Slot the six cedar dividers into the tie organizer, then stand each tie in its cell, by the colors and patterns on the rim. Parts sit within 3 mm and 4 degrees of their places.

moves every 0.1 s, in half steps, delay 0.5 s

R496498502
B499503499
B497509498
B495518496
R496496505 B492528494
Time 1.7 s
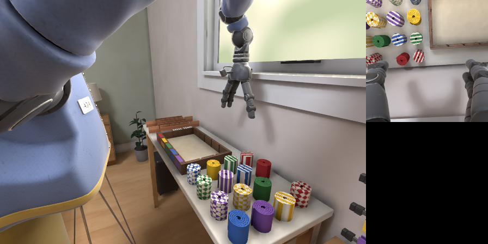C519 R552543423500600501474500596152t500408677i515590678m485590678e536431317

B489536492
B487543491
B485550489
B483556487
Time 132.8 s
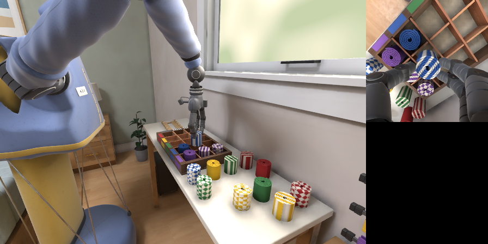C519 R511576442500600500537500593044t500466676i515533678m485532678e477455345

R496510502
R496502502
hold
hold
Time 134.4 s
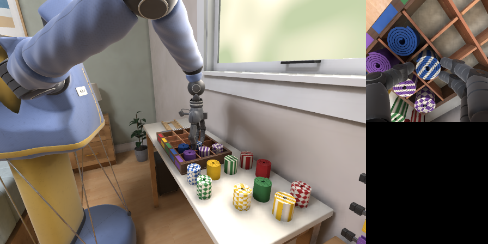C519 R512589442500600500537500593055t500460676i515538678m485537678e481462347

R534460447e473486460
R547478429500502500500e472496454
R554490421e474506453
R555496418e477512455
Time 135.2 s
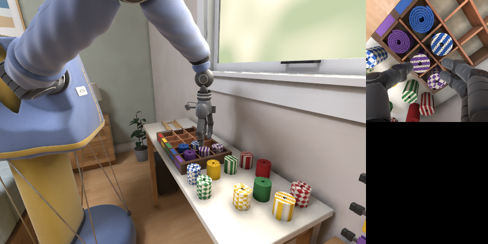C519 R522579426500600501538499593056t500460677i515539678m485539678e473458336

R554498416e486508478
R555498418
R555496418
R555498418
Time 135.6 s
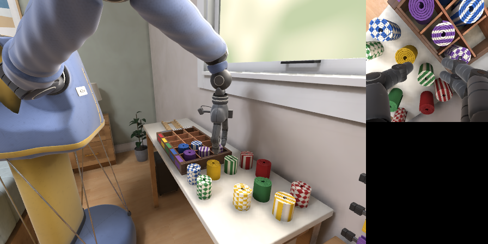C519 R535579407500600501538499593056t500460677i515539678m485539678e468460327

R552498422e500508496
R549500425e503506501
R542504441e508514503
R525512460e508516503
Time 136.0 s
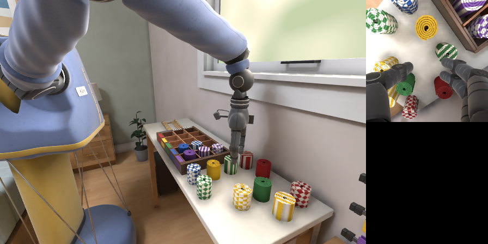C519 R547579388500600501538499593056t500460677i515539678m485539678e465461323

R511512481
hold
R498496501
hold
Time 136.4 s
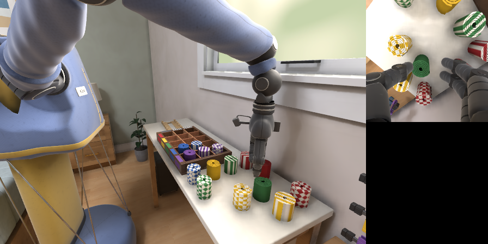C519 R558580372500600501538499592056t500460677i515539678m485539678e465463322

hold
R497514504
R496530502
R498534501
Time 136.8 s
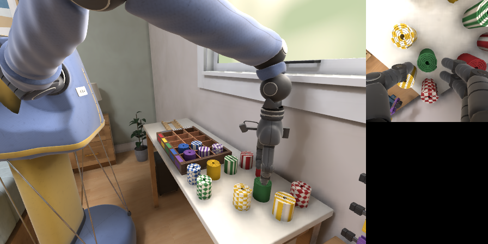C519 R560582369501600500538500592056t500460677i515539678m485539678e465464322

R498530501
R499518503
R496508502
R496500502
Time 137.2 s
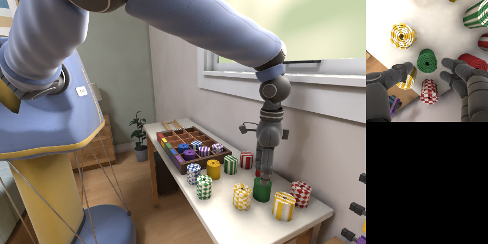C519 R560586369500600500538500592056t500460677i515539678m485539678e466466322

hold
hold
Rt500505500i500495500m500495500
hold
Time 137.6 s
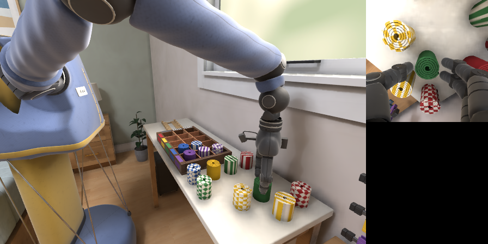C519 R560591369500600500538500592056t500460677i515539678m485539678e467469322

Rt500505500i500495500m500495500
Rt500501500i500495500m500495500
Rt500502500i500498500m500499500
Rt500507498i500496499m500496499
Rt500512497i500493498m500493498
Rt500513497i500491498m500492498
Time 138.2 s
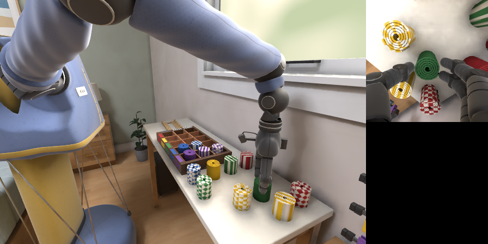C519 R560591369501600500538500592048t500463677i515534678m485534678e467469322

R498488501m500491498
R498472501t500512497i500490498
R497448504e496476506
R497424504e493464508
R489414514e489462505
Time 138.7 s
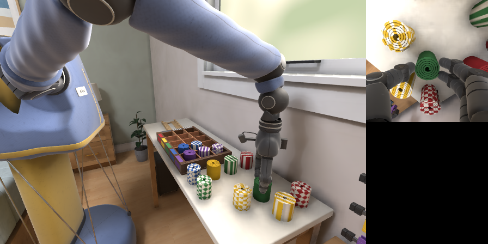C519 R560591369501600500538500592045t500466676i515533678m485533678e467469322

R468424534
R451448554
R438474568
R434492577e498494501
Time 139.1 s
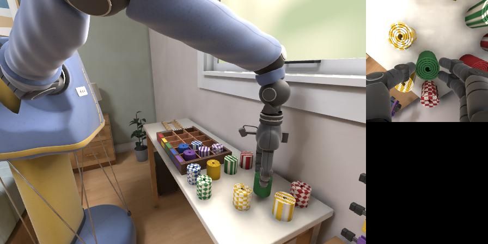C519 R560581369501600500538499592045t500466676i515533678m485533678e465463322

R432496578e503496505
R430496578e504496507
R428498579
R430498578
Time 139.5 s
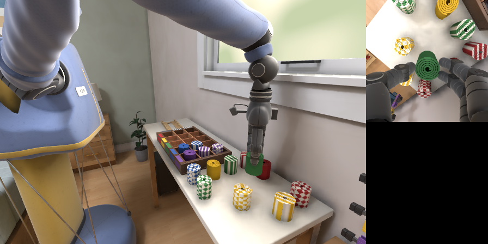C519 R550570379501600500538500593045t500466676i515533678m485533678e462458320

R430498578
R431498580e515494521
R431498580e515490526
R430498578e518496527
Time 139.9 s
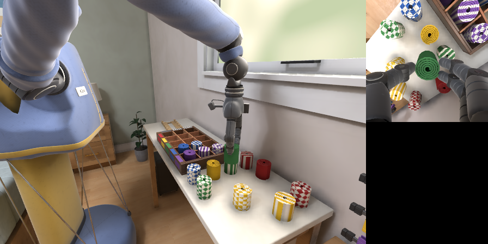C519 R534570399501600499538500592045t500466676i515533678m485533678e461455322

R429498577e520496530
R432496578e522494534
R432498578e523492540
R430498578
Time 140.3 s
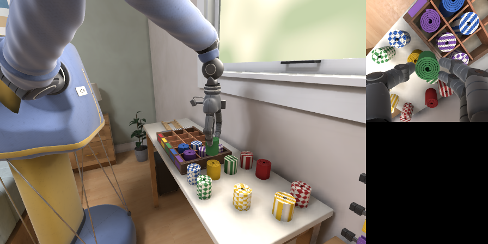C519 R521570414501600500538500592045t500466676i515533678m485533678e464453326

R430496578
R435502576
R439510569e529502553
R451518554e524502546
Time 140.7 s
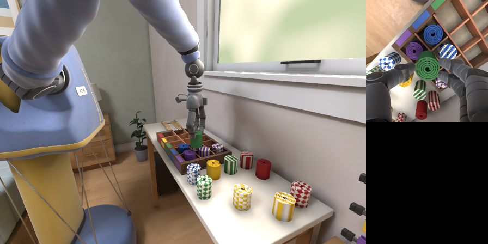C519 R506570431501600500538500592045t500466676i515533678m485533678e469450335

R472524532e519516524
R487520514
R495510503
hold
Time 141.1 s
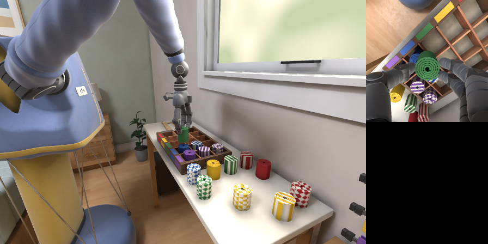C519 R492571447501600500538500592045t500466676i515533678m485533678e476449347

hold
hold
R499522503
R499548503
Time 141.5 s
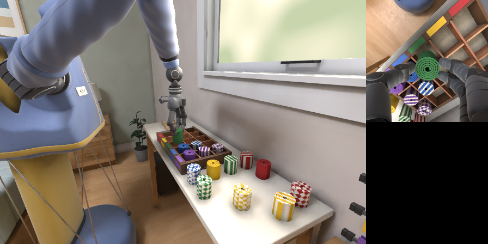C519 R488576451501600500538500592045t500466676i515533678m485533678e478451351

R499554503
R499546503e514528506
R496530502
R496516502
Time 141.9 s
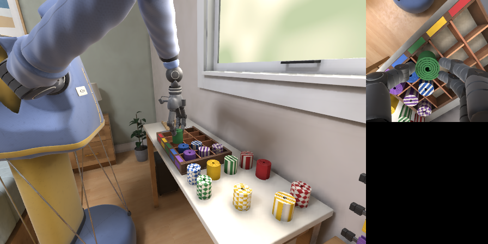C519 R488577451501600500538499592045t500466676i515533678m485533678e479452351

R498506501
R498500501
hold
hold
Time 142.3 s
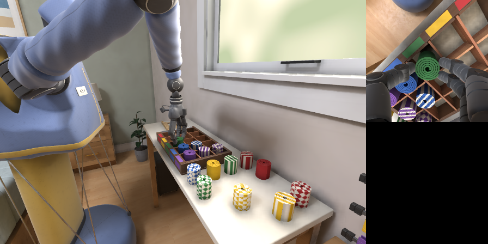C519 R488589452500600500538500592045t500466676i515533678m485533678e483459353

hold
hold
hold
R496500502
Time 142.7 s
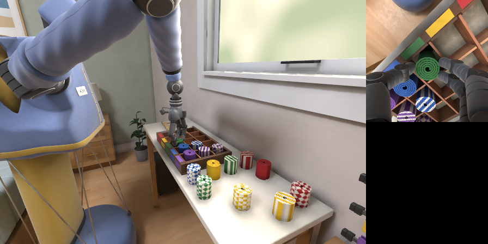C519 R488589451501600500538499592045t500466676i515533678m485533678e483459353

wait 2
Rt500509498i500493498m500493498
Rt500503500i500497500m500498500
Rt500499500i500501500m500501500
Rt500498500i500502500m500502500
Rt500497500i500503500m500503500
Rt500496500i500504500m500504500
R499498503
Rt500498500i500503500
R498494501
R498480501
R499466498
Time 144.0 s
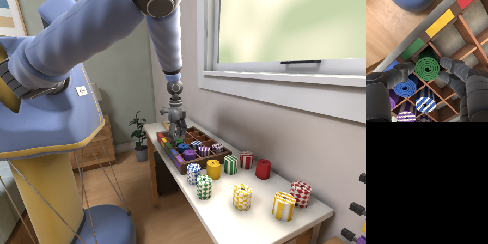C519 R488590451501600500538499592051t500462677i515536678m485536678e483460353

R511454483
R526452462
R542468441e465490439
R554486425e465502435
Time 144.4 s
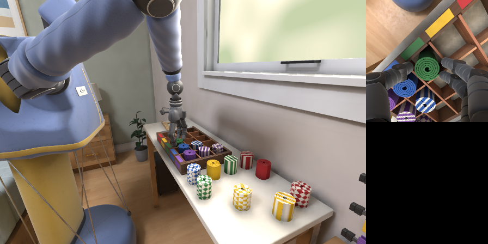C519 R488588452501600500538499592056t500460677i515539678m485538678e483459353

R556496420e466512434
R556498420e466514439
R556498420e468514447
R556496420e470514450
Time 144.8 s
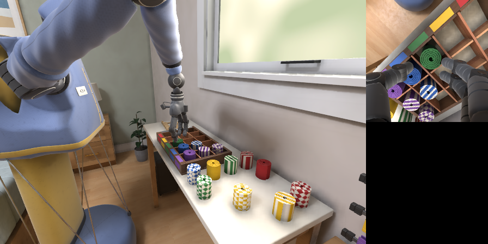C519 R494579443501600501538499593056t500460677i515539678m485538678e476455344

R556496420e472514454
R557498422e475516459
R552500426e478516466
R547502433e484516472
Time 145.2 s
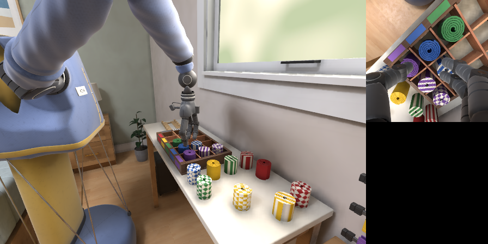C519 R507579425500600501538499593056t500460677i515539678m485538678e469457330

R534508451e491514482
R519514472
R506508490
hold
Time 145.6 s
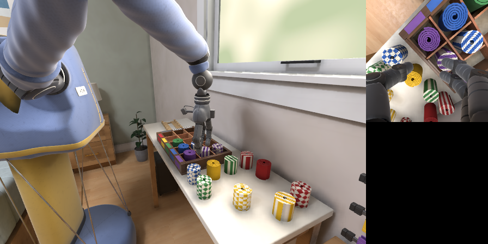C519 R518580409500600501538499592056t500460677i515539678m485538678e463460321

hold
hold
hold
R499514503
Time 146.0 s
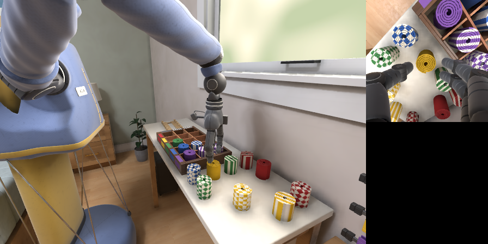C519 R525582399500600501538499593056t500460677i515539678m485538678e461462318

R500530500
R500534500
R498530501
R496520502
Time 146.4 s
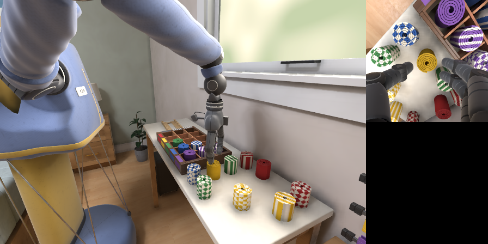C519 R524582399501600500538500592056t500460677i515539678m485538678e461462318

R496510502
hold
hold
hold
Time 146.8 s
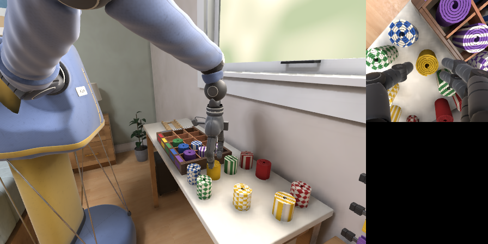C519 R525590399500600500538500592056t500460677i515539678m485538678e463466318

Rt500505500i500495500m500495500
hold
Rt500505500i500495500
Rt500505500i500495500m500495500
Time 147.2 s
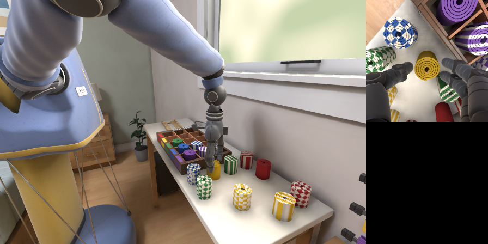C519 R525591399501600500538500592056t500460677i515539678m485538678e463467318

Rt500499500i500495500
Rt500502500i500499500m500499500
Rt500507498i500496499m500497499
Rt500513497i500494498m500494498
R498488501t500513497i500492498m500492498e500492504
R499470503t500513497i500490498m500490498
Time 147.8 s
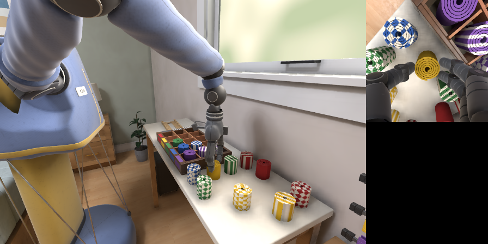C519 R525591399501600500538500592047t500464677i515533678m485533678e463467318

R497444504t500512497
R496418502
R487414518e487462505
R468428548e499462521
R453452571498498501500e514472531
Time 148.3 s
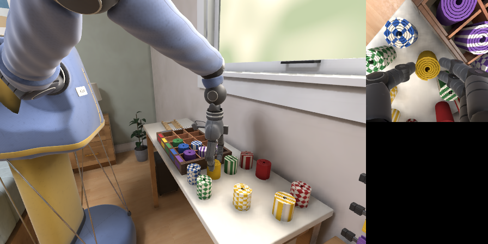C519 R525587399501600500538500592044t500467676i515533678m485533678e463465318

R447478585e525482539
R443494590e529488544
R439498592e532494544
R439498592e534496550
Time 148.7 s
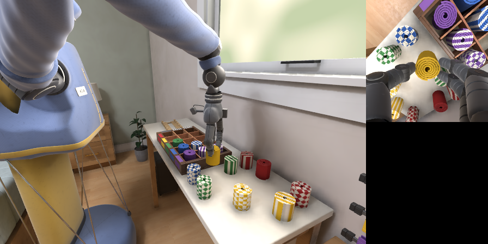C519 R520571406501600500538499593044t500467676i515533678m485533678e460456319

R439498592e534494554
R439498592e533490560
R440498594e534490566
R442498593e535492568
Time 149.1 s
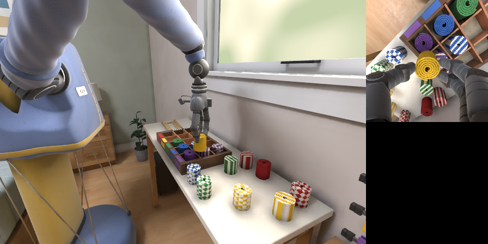C519 R508570425501600499537500593044t500467676i515533678m485533678e466452329

R441498591e532492571
R442502588
R444506585
R457514565
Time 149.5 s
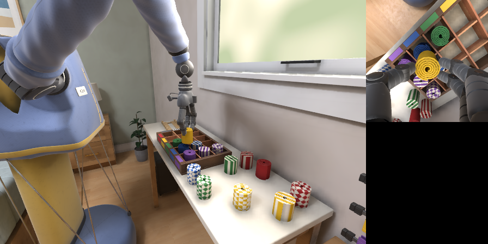C519 R497570443501600499537500593044t500467676i515533678m485533678e474449344

R474526538
R488524515
R496510505
hold
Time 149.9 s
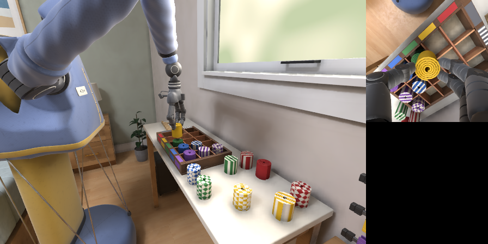C519 R483571465501600499537500593044t500467676i515533678m485533678e481447362

hold
R497524504e507514501
R496550505e516532510
R496554502e519540506
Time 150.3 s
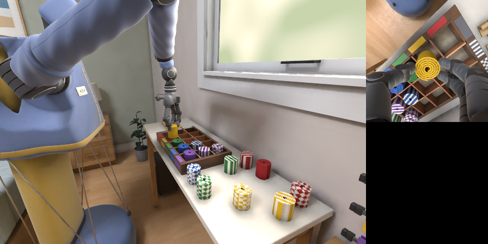C519 R481575468501600500537500593044t500467676i515533678m485533678e485450368

R498544501e515536503
R498532501e511526503
R496518502
R497506504
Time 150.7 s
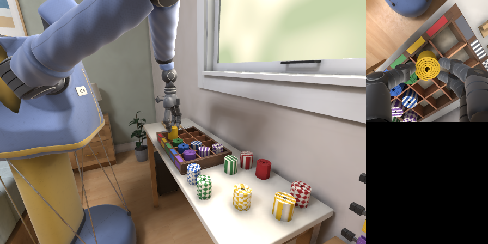C519 R481581468500600500537500593044t500467676i515533678m485533678e486453370

hold
hold
R498498501
Rt500509498i500493498m500493498
